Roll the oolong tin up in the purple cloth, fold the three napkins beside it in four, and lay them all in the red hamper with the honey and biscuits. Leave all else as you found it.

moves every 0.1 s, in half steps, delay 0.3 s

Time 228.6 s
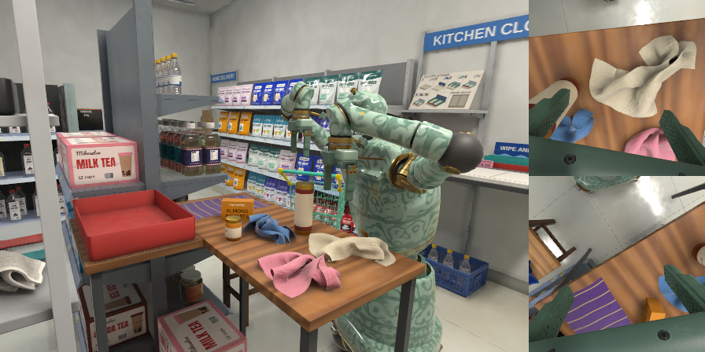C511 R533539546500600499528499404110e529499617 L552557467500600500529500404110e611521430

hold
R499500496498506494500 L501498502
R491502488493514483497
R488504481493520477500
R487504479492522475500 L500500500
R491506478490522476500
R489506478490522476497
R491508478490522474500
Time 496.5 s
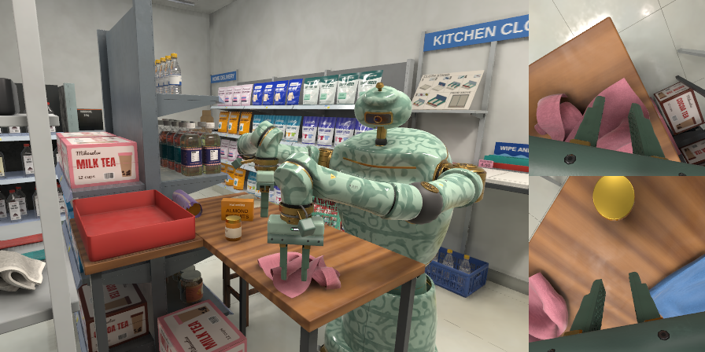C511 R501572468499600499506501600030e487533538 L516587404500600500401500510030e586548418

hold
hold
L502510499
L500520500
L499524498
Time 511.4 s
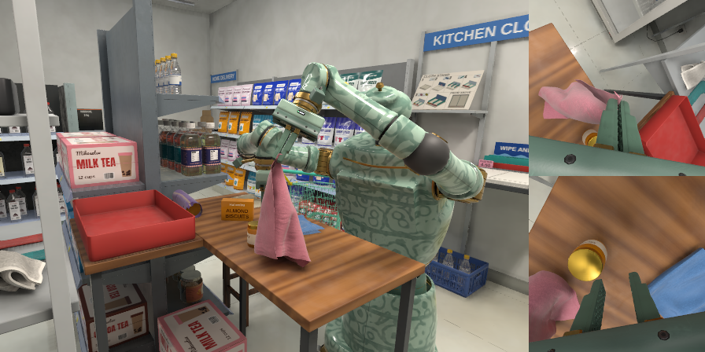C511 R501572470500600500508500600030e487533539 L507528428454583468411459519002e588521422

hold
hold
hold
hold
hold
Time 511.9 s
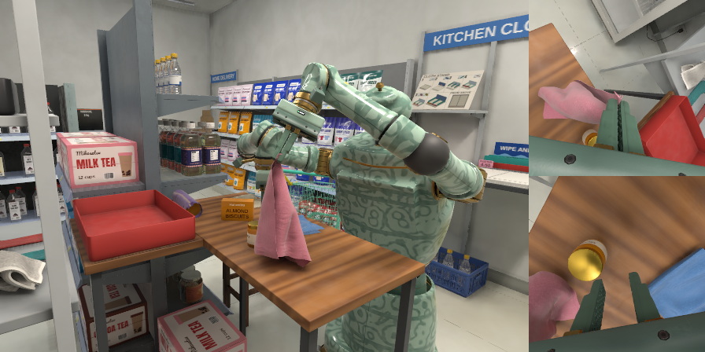C511 R501572470500600500508500600030e487533539 L507528428454583468411459519002e588521422

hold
R503496497500492500500 L511512506505498496500
R506496493500482500500 L522524511509494494500
R508494493500478500500 L528530510510494492500
R510494492500476500500 L530530510512496491500
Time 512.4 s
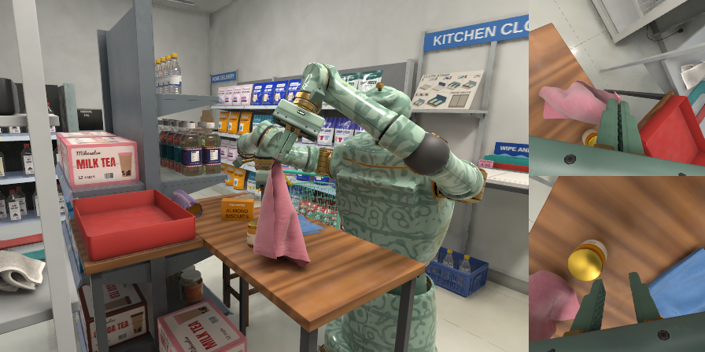C511 R501572470500600500507500600030e487533539 L507528428455583468411459519002e588521422

R510496492500476500500 L532530509512494491500
R509496490500476500500 L533530508510494492500
R506494489500474500500 L535530506511492489500
R506494487500472500500 L535530506511490489500
R504496483500472500500 L536530505512490491500
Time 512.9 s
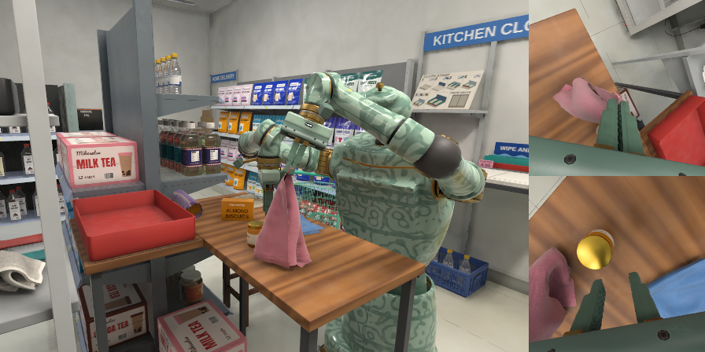C511 R503571467501600500484500599030e488531536 L515537430463589474407464510002e593522417

R502496482498472501500 L540530503512490491500
R500494478498472501500 L543530500513490490500
R500494478500472500500 L543528500513488490500
R501496476500472500500 L543530500511488489500
R499498477500472500500 L544530502511490489500
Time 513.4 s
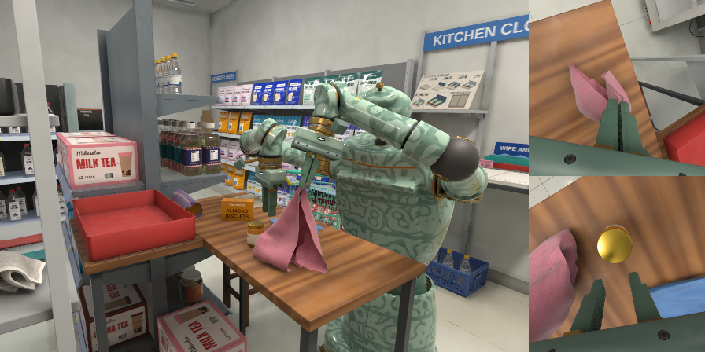C511 R504570463500600500461500592030e490529533 L524545431472594480404471499002e598523413

R499498477500472500500 L544530502511490489500
R501498476498476501500 L543530500509490490500
R503500475499478503500 L543528500510490492500
R503502475501476502500 L544528502510492492500
R505502474500476500500 L543530500509492490500
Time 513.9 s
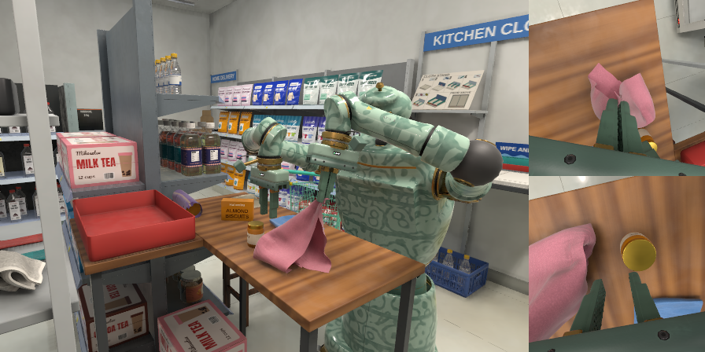C511 R504570455501600500437500577030e493527526 L537554431483598487403481486002e607524406

R502500473498478501500 L543530500507490491500
R502502473498478501500 L546528501507490491500
R504502473500478500500 L545526499507492491500
R502502484500486500500 L528516500506496493500
hold
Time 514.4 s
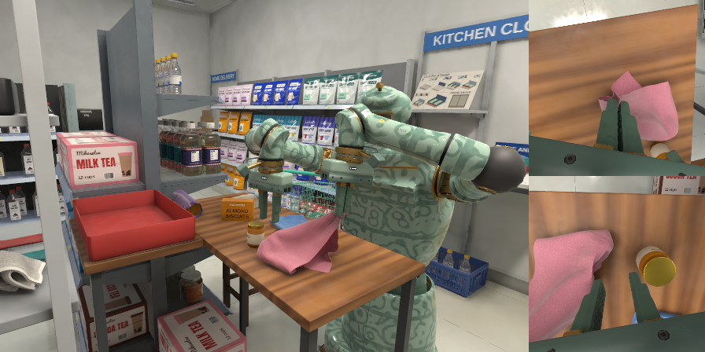C511 R504570448500600500421500562030e498526520 L548562431491599494403490476002e615527402

L501498502
hold
R502498499
hold
hold
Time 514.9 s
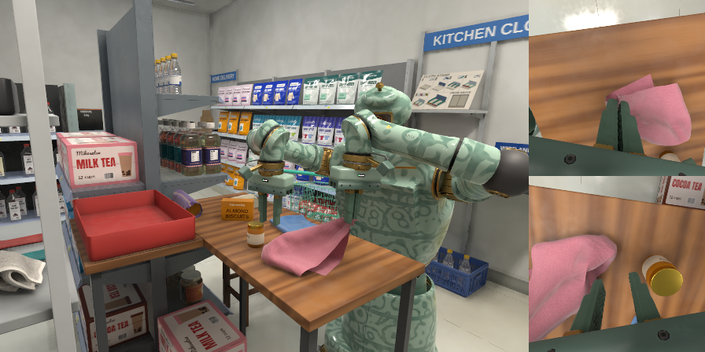C511 R504571446500600500418500557030e499526518 L552564431494600496404494474002e618527401

L511496506
L519492510498498501500
L524490512499498503500e514498497
L522490513499500503500
L522494511
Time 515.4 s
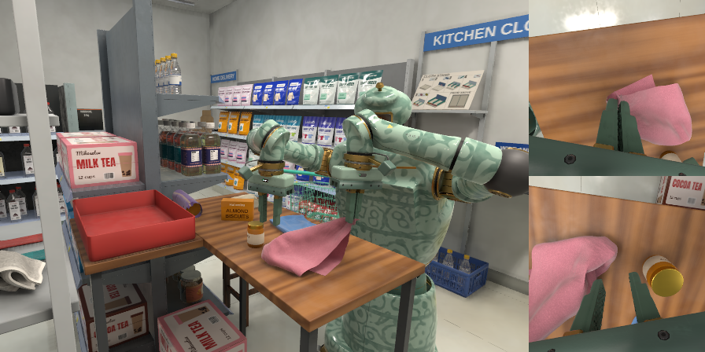C511 R504571446500600500418500557030e499526517 L554564431494600495404493474002e619526400

L522494511498500501500
L522494511
L522496511499500503500
L522498511
L522498511
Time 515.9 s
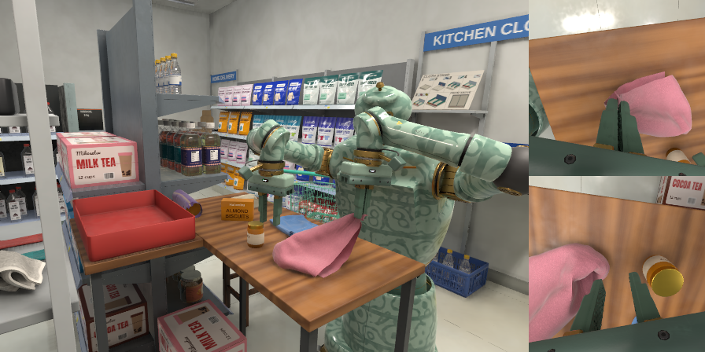C511 R504571446500600500418500557030e499526517 L559562434492600494404491474002e623525400

L519498510498500501500
L519500510
L520500512499500503500
L519500510
L519502510
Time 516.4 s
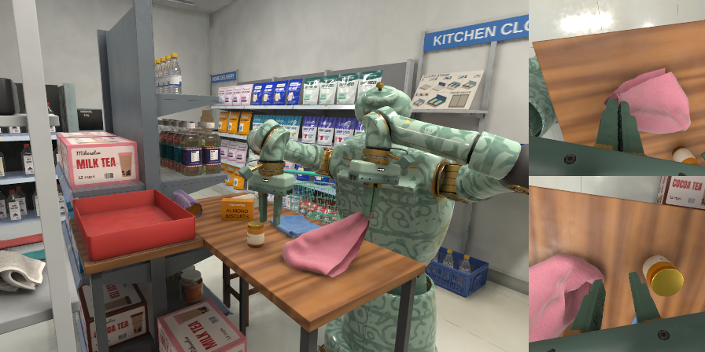C511 R504571446500600500418500557030e499526517 L565562436490599493404489474002e627524399

L517504510498500501500
L511502506
hold
hold
hold
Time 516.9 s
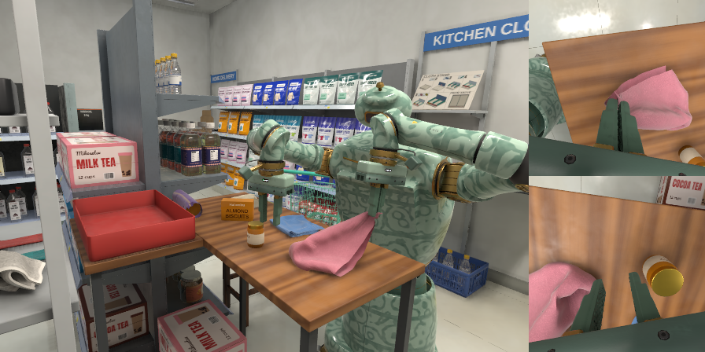C511 R504571446500600500418500557030e499526517 L569563439489599492404487474002e630524398

L486464493494504507500
L470430484488508513500
L463418482485508517500
L460422479485508517500
L457426478485508517500
L456428477483510517500
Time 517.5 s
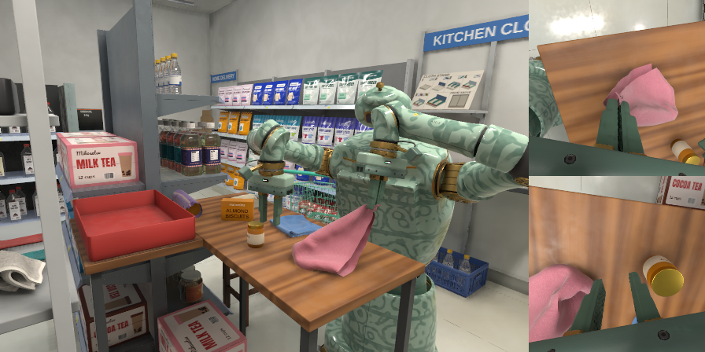C511 R504571446500600500418500557030e499526517 L566556437484598488404482478002e630521400

L454428475483510517500e477488511
L451428474483508517500e470492512
L447430474483506516500
L444430473483508516500
L443434471483508516500
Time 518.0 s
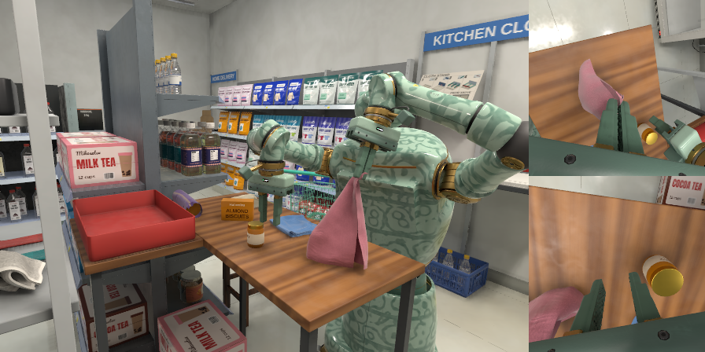C511 R504571446500600500418500557030e499526517 L552534430467591476407464491002e623513404

L443442469483508517500
L440450468483508517500
L441460470483508516500
L441472472485506512500
Re500502500 L443480471487504511500e449530512
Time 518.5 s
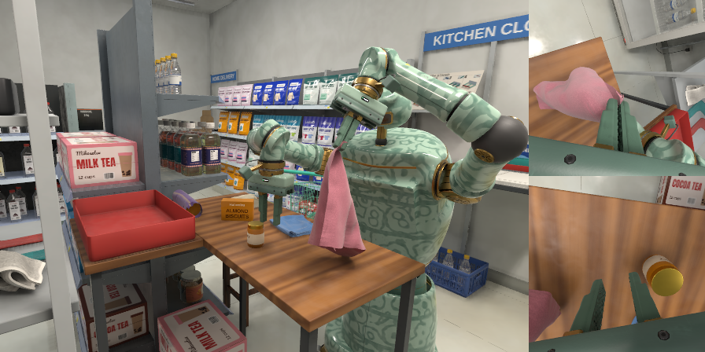C511 R504571446500600500418500557030e499526517 L539518423455583467412453502002e615512408

L443484469489504511500
L443486469488504509500
L441486470488502509500
L443488469489502511500
L445490470489504511500
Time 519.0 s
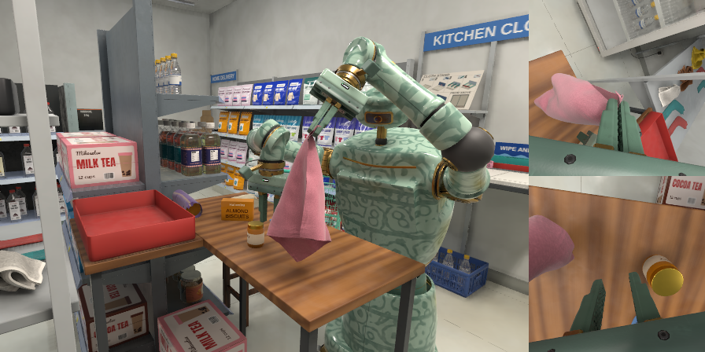C511 R504571446500600500418500557030e499526517 L521510414444573461418444513002e600519413

L450494471488504509500
L450502472492502507500
L453510474
L455522475
L458530476
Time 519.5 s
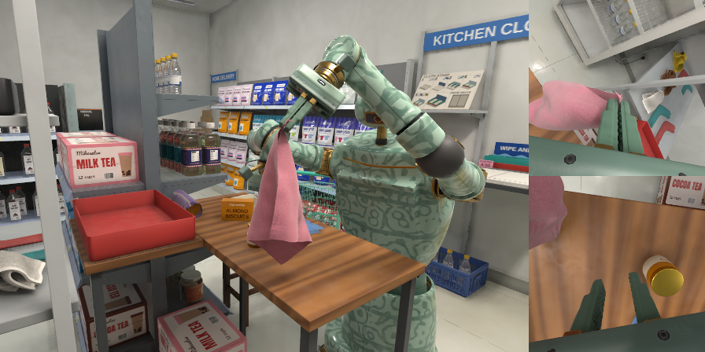C511 R504571446500600500418500557030e499526517 L506509405438565456422441521002e591522419

L464536480
L474538484
L486542491502500499500
L493542494503500497500
L497544497504500494500
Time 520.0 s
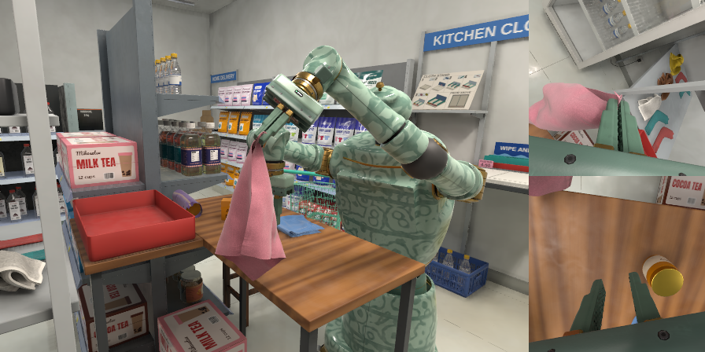C511 R504571446500600500418500557030e499526517 L496515399438565456423440521002e587524422

L497546499504500494500
L498550501504500494500
L500554500504500494500
L500556500504500494500
L501554502504500494500
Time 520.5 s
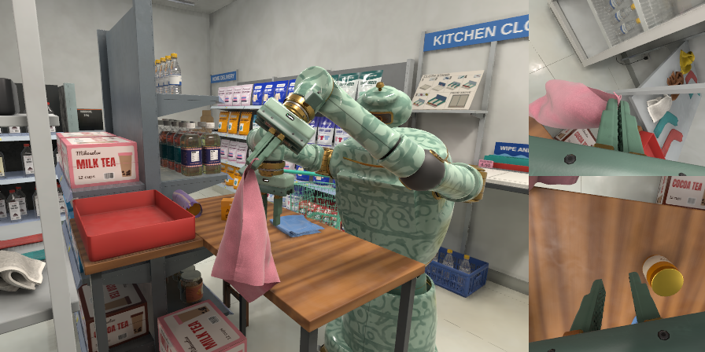C511 R504571446500600500418500557030e499526517 L493528397440568458421442519002e586532420

L501532502
L503510501
hold
hold
L503500503
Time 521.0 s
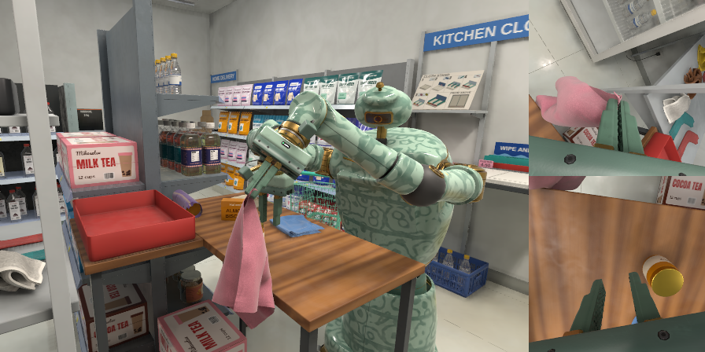C511 R504571446500600500418500557030e499526517 L493541397443572460418445517002e586538418

L516504513505500496500
L533510523509500490500
L540512529510498487500
L542512529510496487500
L542512529512496487500
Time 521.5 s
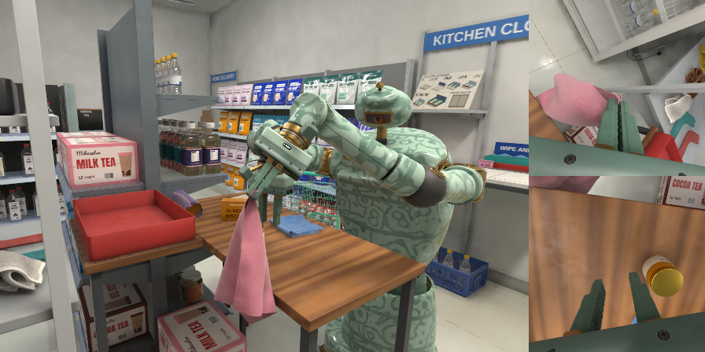C511 R504571446500600500418500557030e499526517 L494541398444573461418446517002e587539418

L542512529512498487500
L542512531513498489500
L542512531511496489500
L542512531510494487500
L544512530512494487500
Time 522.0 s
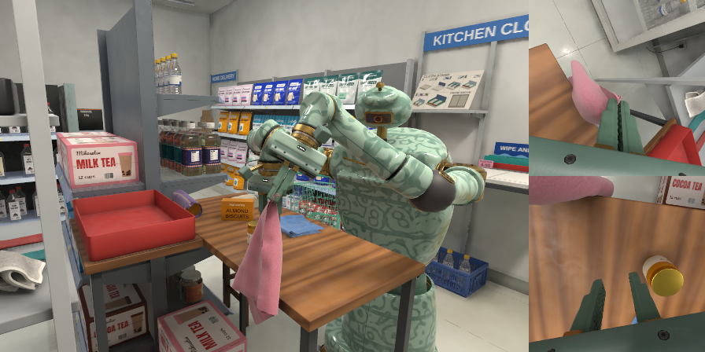C511 R504571446500600500418500557030e499526517 L505545406453582467412454510002e590540414

L544512530513494489500
L544512530513496489500
L546512529512496487500
L546512529512494487500
L544514530513494489500
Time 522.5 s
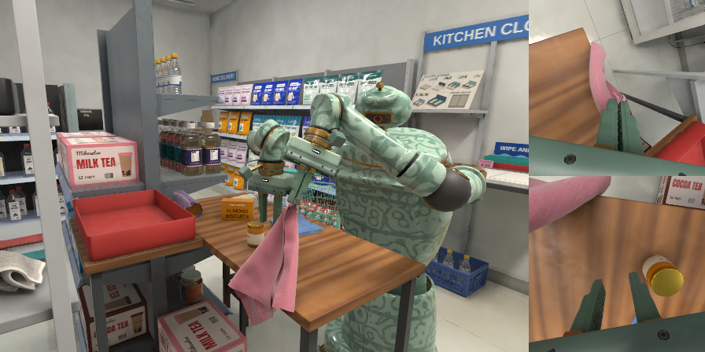C511 R504571446500600500418500557030e499526517 L516549413463589473408462502002e596538410

L546514529513494489500
L545514527511494489500
L546516529509494490500
L546516529509492490500
L545516527509492490500
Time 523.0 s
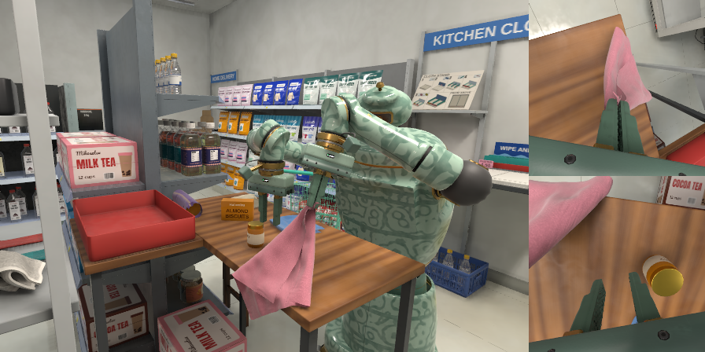C511 R504571446500600500418500557030e499526517 L529553421474595482404473493002e604532406

L547518526509492490500
L547520526509492490500
L546520525509492490500e522502489
L546520525508492493500
L546522525508492493500
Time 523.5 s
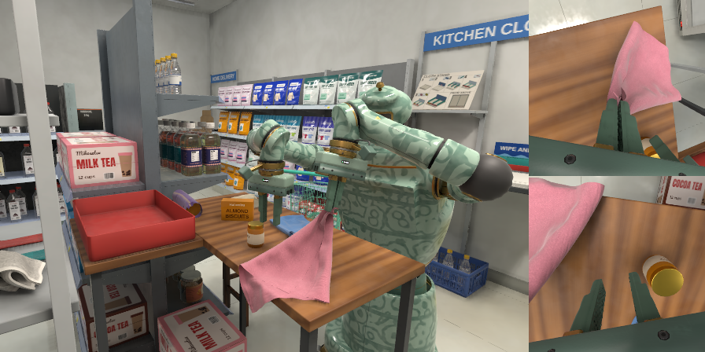C511 R504571446500600500418500557030e499526517 L540557428482598487403480486002e610530403

L545520525507494491500
L530512516506496493500
hold
hold
hold
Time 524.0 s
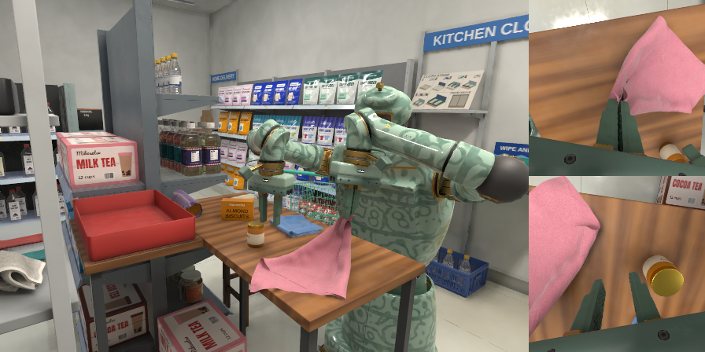C511 R504571446500600500418500557030e499526517 L552563434490599493403489478002e616530400

hold
hold
R510500481500492500500
R519502460500484500500
R526504451500480500500
R525506454500480500500
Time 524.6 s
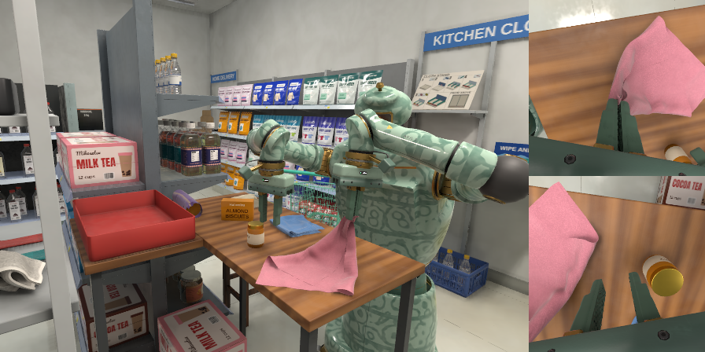C511 R504571446500600500418500557030e499526517 L553564435491599494403490477002e617530400

R524508458498480501500
R525510460498480501500
R526510462498480501500
R526510462500480500500
R526510464500480500500
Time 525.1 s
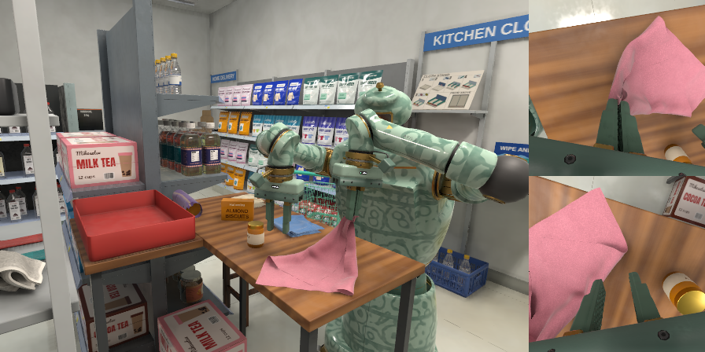C511 R510572434500600500409500542030e508527506 L553564435491599494403490477002e617530400

R528512467498478501500
R529514469498476501500
R531518470498478501500
R533520474499478503500
R532522477501476502500
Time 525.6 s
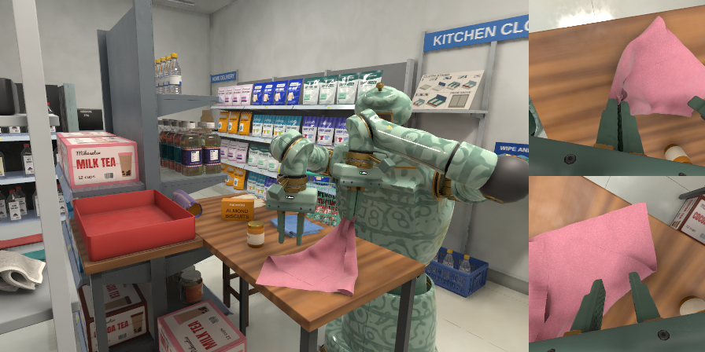C511 R517576424501600500403501524030e520530496 L553564435491599494403490477002e617530400

R532522477500476500500
R533522480498478501500
R520514490498488501500
R507502497500496500500
hold
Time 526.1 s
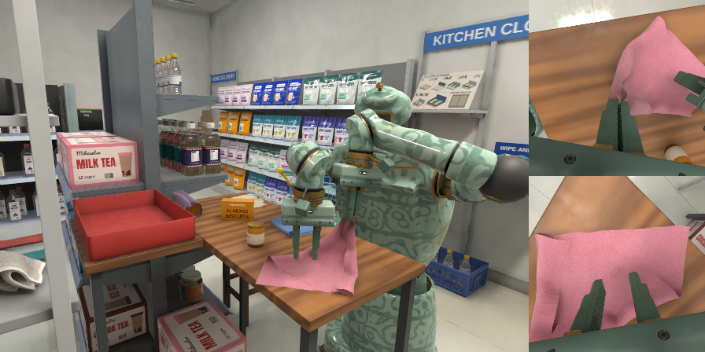C511 R525582417500600500400500502030e533534489 L553564435491599494403490477002e617530400

hold
hold
R501508497
R503516497
R503520497
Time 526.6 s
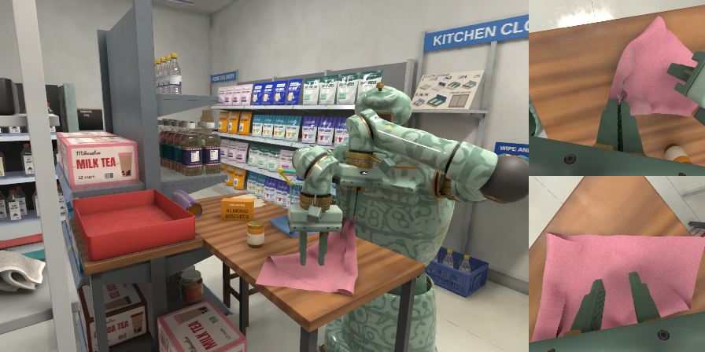C511 R528584416500600500400500496030e536536487 L553564435491599494403490477002e617530400

R501518497e496520501
R502516499e494518502
R502516499
R500514500
R503516501
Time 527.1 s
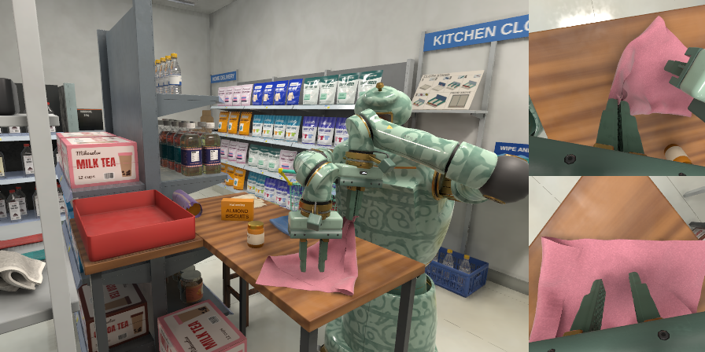C511 R528588415500600500400500496030e537539486 L553564435491599494403490477002e617530400

R500514500
R500512500
hold
R501504502498500501497
hold
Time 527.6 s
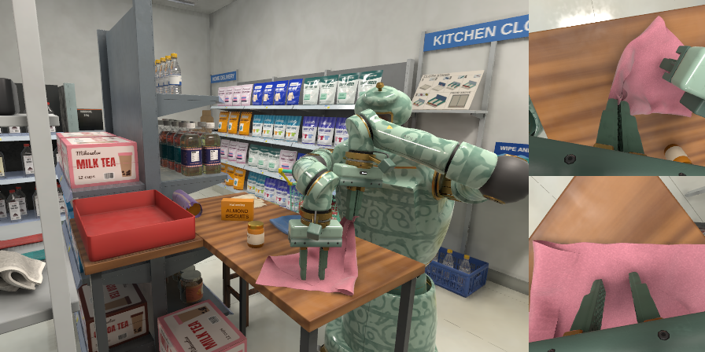C511 R528592415500600500400500496030e537542486 L553564435491599494403490477002e617530400

hold
hold
hold
R500504500502500499497
R500504500502500499509
hold
